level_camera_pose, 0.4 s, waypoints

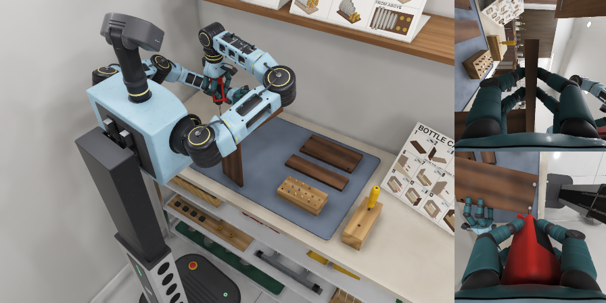R -100 839 1147, -2 100 0, -61 -1 -79, 16, tips 20 -15 128, 19 17 129, -19 18 129, -19 -18 129. L 28 1011 1269, 70 -6 -71, -4 -100 5, 8, tips 19 12 130, 19 -12 130, -19 -12 130, -19 12 130. Base. Camera 1291, -6 71 71, 100 8 0
R475710537498600500439499421016t500500500i500500500m500500500r500500500 L507753567570494429496400505008t500500500i500500500m500500500r500500500 B500500500

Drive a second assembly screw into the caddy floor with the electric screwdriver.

R475710537498600500439498421000t498528483i500456466m501455466r500544466 L507753567571493429496400506000t500468478i500544461m500545462r500457465
